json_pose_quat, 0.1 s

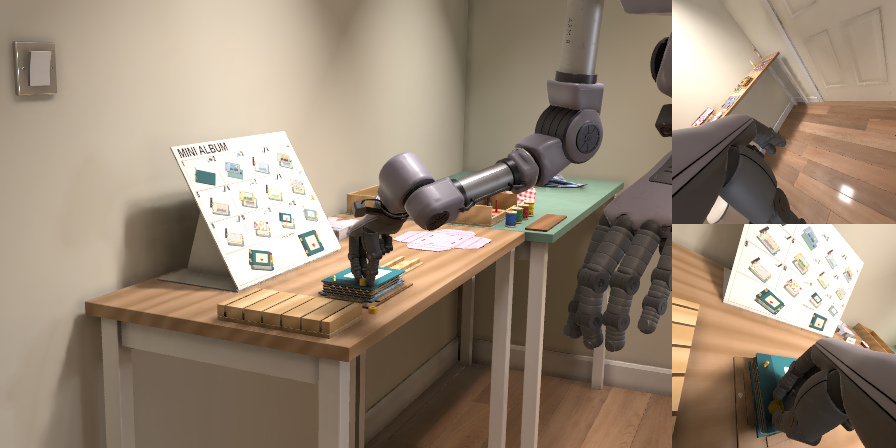R 339 -423 48, 1 -4 -100, -6 -100 4, 6, tips 11 34 124, 21 57 125, 5 52 124, -12 43 56, -28 40 51. L 592 425 239, 0 0 -100, -100 0 0, 96, tips 15 12 123, 26 -105 124, 5 -106 125, -16 -106 122, -40 -102 103. Base. Camera 1124 892 439, -47 -86 -19, -88 48 1
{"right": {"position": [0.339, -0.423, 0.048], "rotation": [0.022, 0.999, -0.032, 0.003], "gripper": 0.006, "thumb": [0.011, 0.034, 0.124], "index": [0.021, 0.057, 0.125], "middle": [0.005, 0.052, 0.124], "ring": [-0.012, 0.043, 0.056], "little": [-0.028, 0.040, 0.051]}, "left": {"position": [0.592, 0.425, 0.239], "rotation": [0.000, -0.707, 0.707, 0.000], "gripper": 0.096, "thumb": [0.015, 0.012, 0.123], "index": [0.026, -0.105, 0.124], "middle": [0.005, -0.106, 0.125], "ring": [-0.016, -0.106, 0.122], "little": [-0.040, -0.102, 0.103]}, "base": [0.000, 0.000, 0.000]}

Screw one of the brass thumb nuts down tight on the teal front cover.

{"right": {"position": [0.341, -0.424, 0.047], "rotation": [0.025, 0.963, -0.267, -0.006], "gripper": 0.000, "thumb": [0.019, 0.042, 0.122], "index": [0.021, 0.053, 0.123], "middle": [0.005, 0.051, 0.123], "ring": [-0.012, 0.042, 0.056], "little": [-0.028, 0.041, 0.051]}, "left": {"position": [0.593, 0.425, 0.239]}}
